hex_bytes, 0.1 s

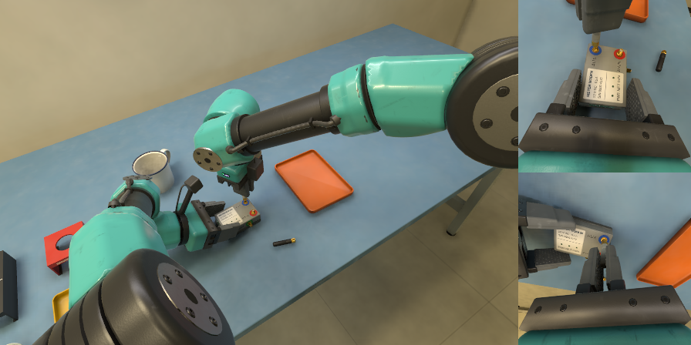R -67 514 443, 0 100 0, 50 0 87, 8. L -111 565 394, 76 45 47, 53 1 -85, 60. Camera 599, -4 73 69, 100 6 0

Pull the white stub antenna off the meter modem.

7FF8027BD800800800FFF800800800800800800789
